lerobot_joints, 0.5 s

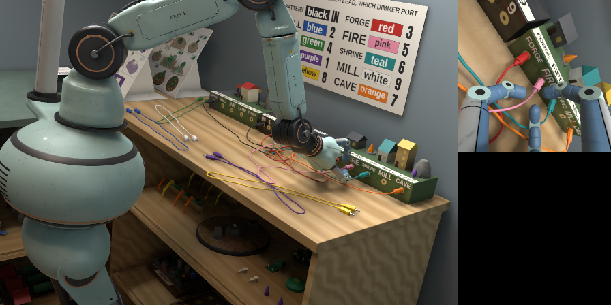R joints 29 52 108 -40 -49 73, 609 -211 35, 86 6 -50, 31 -84 44, 28, tips 0 -22 133, 19 11 133, -19 11 133. Torso joints 311. Base. Camera -437 -1158 539, 54 77 -34, 84 -54 11
{"j1.pos": 28.6, "j2.pos": 52.3, "j3.pos": 107.7, "j4.pos": -40.3, "j5.pos": -49.0, "j6.pos": 73.1, "grip.pos": 20, "thumb_x.pos": 0.0, "thumb_y.pos": -22.0, "thumb_z.pos": 132.5, "index_x.pos": 18.6, "index_y.pos": 11.1, "index_z.pos": 132.7, "middle_x.pos": -18.9, "middle_y.pos": 11.2, "middle_z.pos": 132.7, "t1.pos": 311.3, "forward.pos": 0.0, "left.pos": 0.0, "turn_left.pos": 0.0}

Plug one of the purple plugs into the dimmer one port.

{"j1.pos": 29.5, "j2.pos": 50.6, "j3.pos": 110.2, "j4.pos": -40.8, "j5.pos": -49.7, "j6.pos": 72.8, "grip.pos": 20, "thumb_x.pos": 0.0, "thumb_y.pos": -22.1, "thumb_z.pos": 132.6, "index_x.pos": 18.3, "index_y.pos": 11.0, "index_z.pos": 132.6, "middle_x.pos": -19.3, "middle_y.pos": 11.3, "middle_z.pos": 132.8, "t1.pos": 311.3, "forward.pos": 0.2, "left.pos": 0.0, "turn_left.pos": 0.0}
